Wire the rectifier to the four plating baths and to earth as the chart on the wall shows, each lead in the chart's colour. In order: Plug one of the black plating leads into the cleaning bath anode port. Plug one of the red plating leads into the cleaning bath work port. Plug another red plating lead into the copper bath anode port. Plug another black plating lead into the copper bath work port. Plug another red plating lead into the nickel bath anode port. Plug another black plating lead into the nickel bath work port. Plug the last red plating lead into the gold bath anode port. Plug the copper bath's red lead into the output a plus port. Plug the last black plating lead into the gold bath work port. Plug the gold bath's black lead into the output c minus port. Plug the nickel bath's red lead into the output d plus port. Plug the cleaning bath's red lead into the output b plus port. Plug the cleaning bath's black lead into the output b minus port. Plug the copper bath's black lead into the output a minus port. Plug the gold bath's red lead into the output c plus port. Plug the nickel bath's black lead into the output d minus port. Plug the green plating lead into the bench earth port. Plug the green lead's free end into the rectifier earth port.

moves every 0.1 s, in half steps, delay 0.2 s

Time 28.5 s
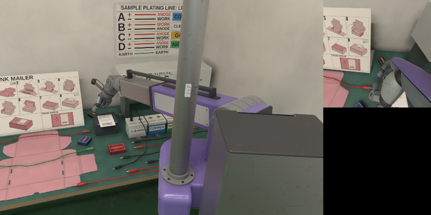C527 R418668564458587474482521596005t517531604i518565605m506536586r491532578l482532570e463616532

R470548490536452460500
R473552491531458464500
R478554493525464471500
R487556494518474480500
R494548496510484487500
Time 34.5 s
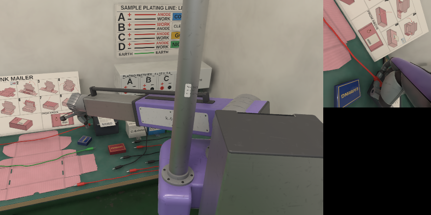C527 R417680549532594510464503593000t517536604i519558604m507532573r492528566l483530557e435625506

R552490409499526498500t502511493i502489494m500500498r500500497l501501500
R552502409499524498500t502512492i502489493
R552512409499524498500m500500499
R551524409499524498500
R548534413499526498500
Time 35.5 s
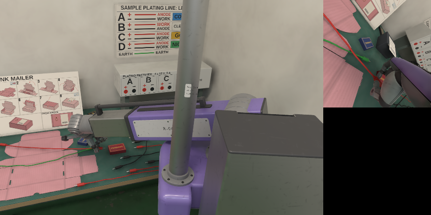C527 R439690508534594496504503600000t518537604i519557603m507532570r492528564l483531556e447632473

R508536488499504498500t500508494i501493496
R505524496t500505496i500497498
R502516499
R500508500
Ri501495498
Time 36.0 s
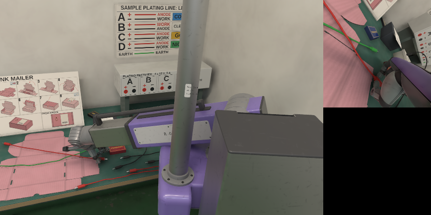C527 R441698505534594494508503600000t518537604i519559604m507532570r492528564l483531556e447639471

hold
hold
Rt501503498i501496498r500500499
Rt500501499i500499499l500500501
Rt500499500i500501500r499500500l499500500
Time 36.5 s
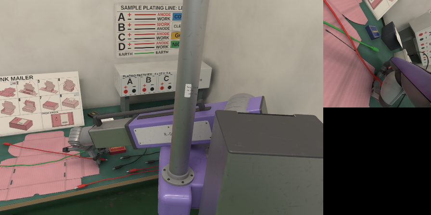C527 R441698505534594494508503600000t518537604i519559604m507532570r492528564l483531556e447639471

Rr499500500l501500500
Rt500499500i500501500r500500499l501500500
Rt500499500r501500500l501500500
Rt500496501i499503500
Rt500494501i499505501m500501506r500500503l500500505
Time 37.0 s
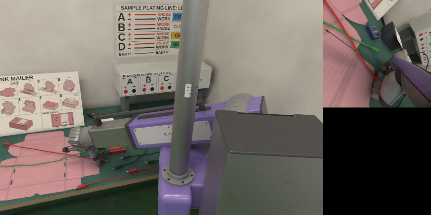C527 R441698505534594494508503600000t518535604i519561604m507532570r492528564l483531556e447639471

Rt500496500i499504501m500501511r499501506
Rm499502511l499500507
R503498501m500501505r499502509l500499507
R503494501m500501503l500501508
R503488501m500501503r499502506
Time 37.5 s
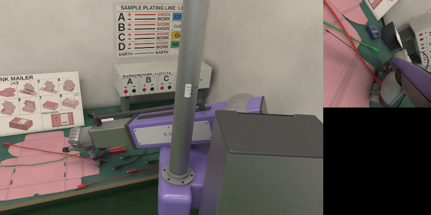C527 R441698505534594494508503600004t518530604i518565605m507534580r492530572l482531563e447639471

R502476499498500501500i500499500l500502504
R500464500496498500500m500501503
R501454502489490494500m500501503l500501502
R499450503480482488500m500501503
R497456503470472484500m499501502
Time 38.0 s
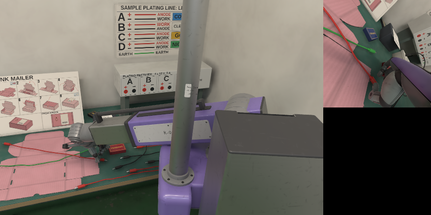C527 R441692505536593492505506600005t518530604i518565605m507535584r491532578l482532569e447633472

R493464503462462480500
R493472503456454476500m500501501
R493476503453448478500l500500501
R493480503452446480500
R492482501451444485500
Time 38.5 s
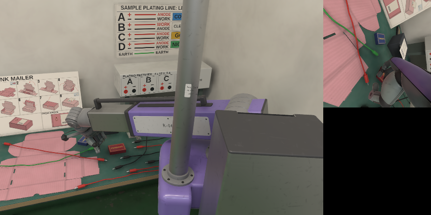C527 R440683505556581480478538590005t518530604i518565605m506536586r491532578l482532570e443624481

R494484500452442487500
R496486500453440490500
R496488500455440494500
R497490499455440496500
R497490499457440500500
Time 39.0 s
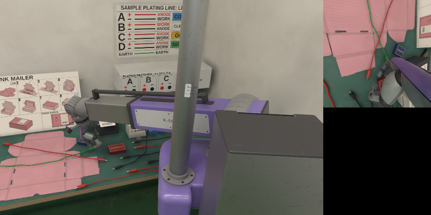C527 R438679505574566483448570548005t518530604i518565605m507536587r491532578l482532570e439620492

R497492497458440503500
R497492497461438509500
R499494496465438514500
R501494497472438522500
R503496497477440528500
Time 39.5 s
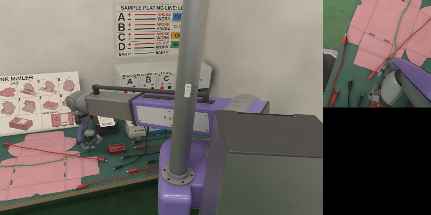C527 R437678505575566501435575491005t518530604i518565605m507536587r491532578l482532570e439618498

R503496497481438533500
R503498497481438533500
R504500499481438533500
R504504499480436531500
R504506500477434528500
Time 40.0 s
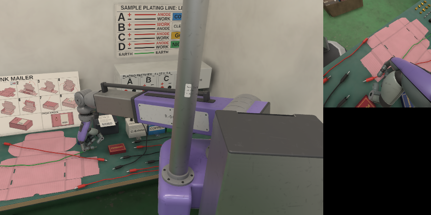C527 R436678505550584521435552444005t518530604i518565605m507536587r491532578l482532570e448616499

R504506500473434524500
R503508503469438519500
R501512504465440516500
R500522504465448509500
R500530504467458504500
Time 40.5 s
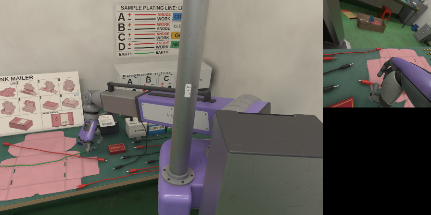C527 R436680506520596518468524408005t518530604i518565605m507536587r491532578l482532570e451620508

R501538504473470498500
R501538502481482496500
R501532502488492496500
R500522500495496498500
R502512499
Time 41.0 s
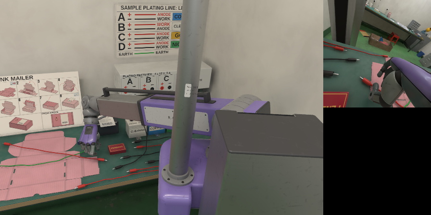C527 R435689506517599503491504400005t518530604i518565605m507536587r491532578l482532570e445632517

hold
hold
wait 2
R506506500500504500500
R513514499500508500500
R519524499500510500500
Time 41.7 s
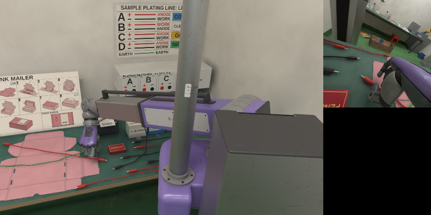C527 R436691506517598502491504400005t518530604i518565605m507536587r491532578l482532570e445634518

R521528498500512500500
R515528501
R508520503
R503512507
R504506509
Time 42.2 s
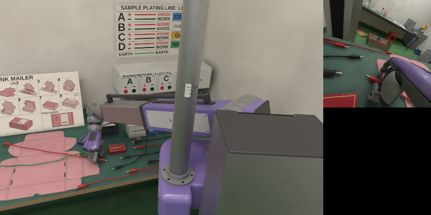C527 R439698506518598501484504401005t518530604i518565605m507536587r491532578l482532570e449639518

R504506509
R502504506
hold
hold
hold
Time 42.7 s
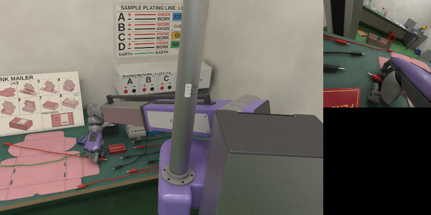C527 R439699508518598501484503401005t518530604i518565605m507536587r491532578l482532570e449641520

Rt500504500i501497500
Rt500505500i501496500
Ri501496500
Ri500496500
Rt499502500i500495499
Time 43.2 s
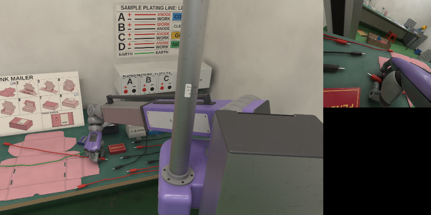C527 R439699508518598501484504401000t518534604i519561604m507536587r491532578l482532570e449641520

Rt500501498i500496498
Rt501509494i502490494m500499496r501499496l501500498
Rt502516490i503485489m500498496l502499496
Rt502517489i503485488m500498496r500499496
Rt503519489i504483488m500498496r500499496l502499496
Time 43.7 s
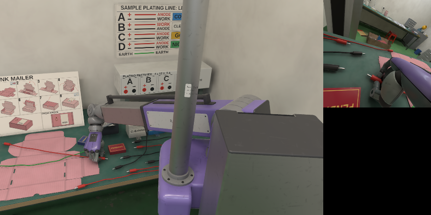C527 R439699508518598501484504401000t518536603i519557603m507535584r492531576l482532568e449641520

R502494499t502515492i502487492m500498496r500499496l501499496
R500488500501502502500t501510495i501491496m500499496r500499496l501499496
R498474501504504505500t501509495i501493497m500499496r500499496l501499496
R496458500511506511500m500499496r500499496l501500496
R490434497520512518500i502491495m500499496r500499496
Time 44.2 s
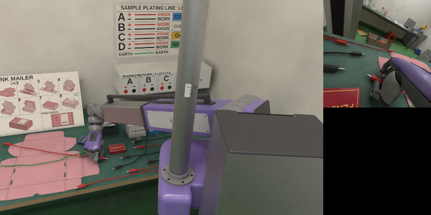C527 R439697508517599502483504402000t517536604i519558604m507533578r492530571l484530561e450639520

R486416497527516526500m500499496r500499496
R482402498529520530500m500499496r500500496l500501499
R480396499529520530500t501510494i501490494m500500497r500500496l500501499
R481392501524518527500t502512492i502488492m500500497r500500496
R483390500518514523500t502514491i502487491m500501498
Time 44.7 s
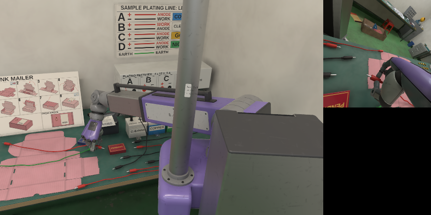C527 R434677509499598521468519407000t517537604i519558604m507532572r492529566l484531557e459617509

R484390502512512521500t502515490i503485490r500500497
R484392504509510518500t503517488i504484488
R490400506505514513500t503519487i503482487
R493412509500520511500
R499432515491530510500
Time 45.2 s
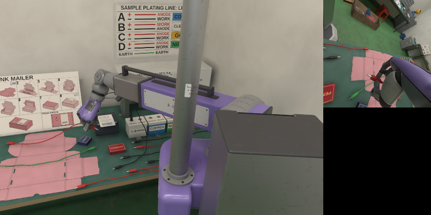C527 R430651510486594532454522414000t518537604i519557603m507533570r492529565l483531557e466595503

R505452519483540507500
R512472525474552504500
R518488529466560500500
R521498531461564500500
R523500532460564501500
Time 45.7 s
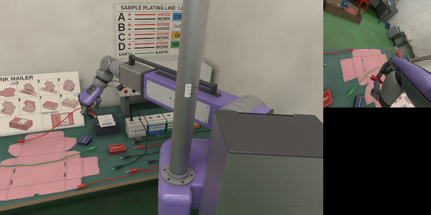C527 R431641514492598520425508434000t518537604i519557603m507533570r492529564l483531557e472589508

R523500532458564501500
R523498532458562501500
R523500532457560500500
R525502531455560500500
R525502531453560501500
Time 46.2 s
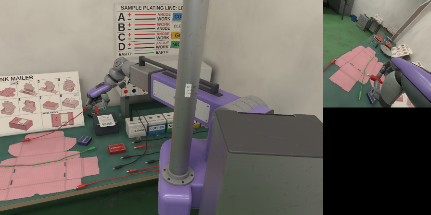C527 R436641521494599488402492482000t518537604i519557603m507533570r492529564l483531557e482593517

R527500530451560502500
R527502530451558502500
R527504530451558502500
R526504528451556502500
R528504528450554504500t503517488i503485490m500500499
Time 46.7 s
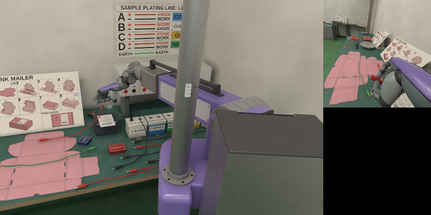C527 R441641527479587455406495534000t518537604i519557603m507533570r492529564l483531557e494599523

R528504528446554506500t503518487i503484489
R528504528446554506500t503517488i503485490
R529504525446552504500t502515490i502487491l500499500
R529506525445550507500t503516489i503485490
R529506525445548507500t503518487i503484488
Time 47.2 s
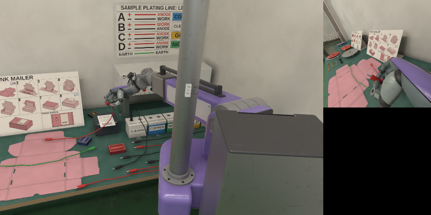C527 R447642534451560437431517570000t518537604i520558604m507532570r492529564l483531556e505606525

R528506523443548509500t503517488i503485489l501500501
R528504523442548510500t503518487i504484489
R528506521442548510500t503519486i504483488
R526506522442546510500
R525506520440544511500
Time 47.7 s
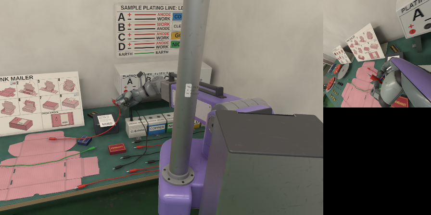C527 R452642540422525442459550576000t518537604i519557604m507532569r492529564l483530556e515613524

R527504520440542512500
R527506520439542513500
R526506518439542515500
R524504518437542516500
R524504518438540518500
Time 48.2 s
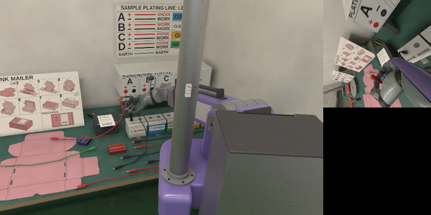C527 R457643546405492470476581554000t519537604i519557604m507532569r492529564l483530556e522619521

R524502518437540520500
R524502517437538520500
R522502517437536520500
R522502519438536522500
R522500519437536525500
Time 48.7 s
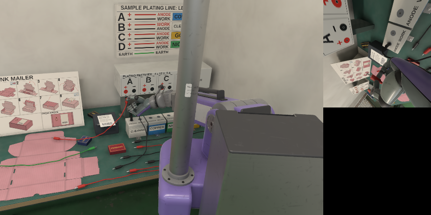C527 R463643553405472513473595513000t519537604i519557604m507532569r492529564l483530556e526623517

R522500519437534527500t502519487i505481486
R521498520437532527500
R521498520438532528500
R521496520439532530500
R521498522440532532500
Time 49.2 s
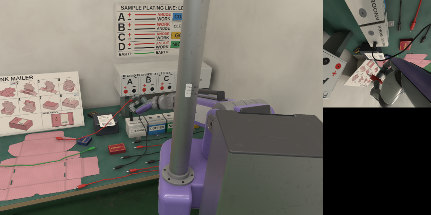C527 R468644559421471554451584474000t518537604i519557604m507532569r492529564l483530556e528624514

R521496522438530533500
R522496524438528535500
R522494524439528537500
R520496524442528538500
R519496522442528538500
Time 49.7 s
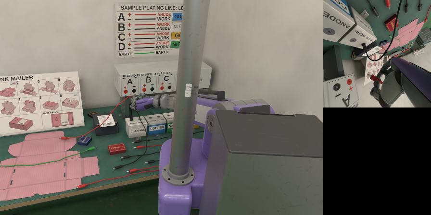C527 R474644566445489583424546455000t518537604i519557604m507532569r492529564l483530556e529624514

R519504521447524536500
R518516519455520533500
R514528514466514524500
R510536509479508517500
R505536502488504509500
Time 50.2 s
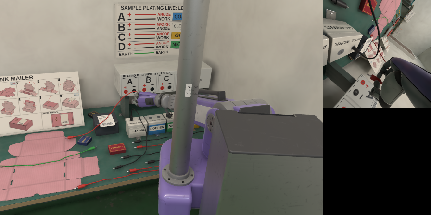C527 R478647572461513591408505460000t518537604i519557604m507532569r492529564l483530556e530627515

R503530501495502504500
R502518499
hold
hold
hold
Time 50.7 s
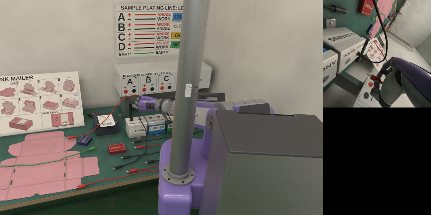C527 R479654572462516591408499462000t518537604i519557604m507532569r492529564l483530556e530632516

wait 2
R502500499
R501512497
R503530497
R503548497499500498500
R503560497
R501552497
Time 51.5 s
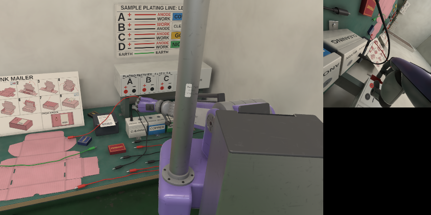C527 R479658572462516591408499462000t518537604i519557604m507532569r492529564l483530556e530636516

R501542497
R502528499
R502520499
R503512501
R502508499
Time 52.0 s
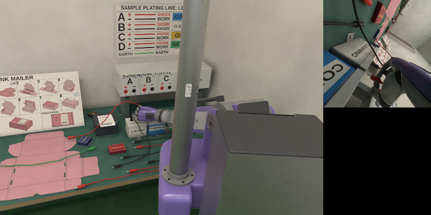C527 R479669571462517591408499462000t518537604i519557604m507532569r492529564l483530556e530645516

hold
R502502499
hold
hold
R503506501499500503500t503521485i505481485
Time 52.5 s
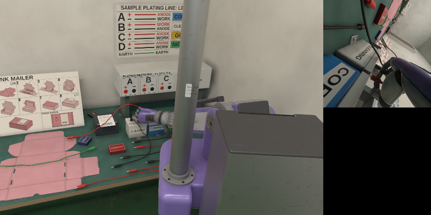C527 R479670571462517591408499462000t517537604i519557604m507532569r492529564l483530556e530646516

R503510501498500505500i505480484
R502512499497500508500
R502512499497500508500
R502514499497500508500
R503516501497500508500
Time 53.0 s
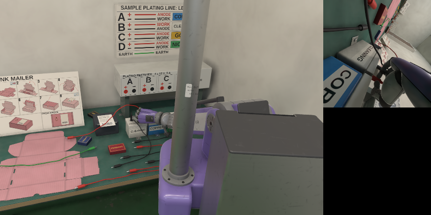C527 R479672571462517591408495462000t516537604i519557603m507532569r492529564l483530556e530648517

R503518501497500508500
R503520503498500507500
R503518503500502504500
R501516502
hold
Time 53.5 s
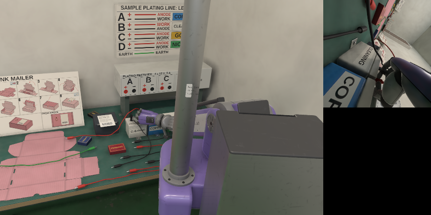C527 R479673571460517590408488462000t513538604i519557603m507532569r492529564l483530556e531651517

hold
hold
hold
hold
R501506502t508521485l500500501
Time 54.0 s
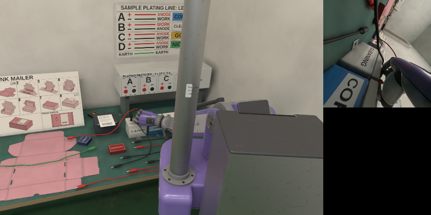C527 R479674571461517590408488463000t513538604i519557603m507532569r492529564l483530556e531652517

R501504502t507517489i504484488m500500503r499500501l500500502
R501500502t505507496i501495496m500499507r499501506l500501508
R500498500t504496500i499506501m499503514r499502513l500502512
R502498499t504493500i499508502m499504514l499502512
R502496499t503492500i498508502
Rt502495501i499506502m500501503r500501502
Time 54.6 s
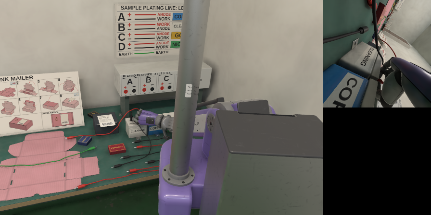C527 R479674571461517590408488463000t515536604i519560603m506533579r491530574l483531565e531651517

R503496497t501499500m500501502r500501501
R503496492l501500501
R508494486i500501500
R510488477
R515480466
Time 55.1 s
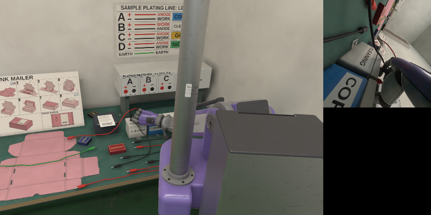C527 R479673571461517591408488463007t518530604i518567606m506536586r491532578l482532570e531651516

R519476454i500498500
R523476450
R520482453
R515488466
R508494482
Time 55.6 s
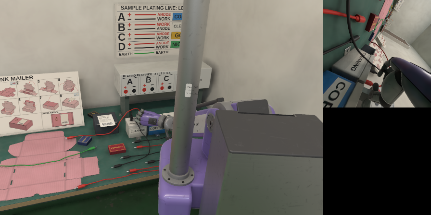C527 R483669561461517591408488463006t518530604i518566606m506536587r491532578l482532570e535646506

R505498492
hold
hold
hold
hold
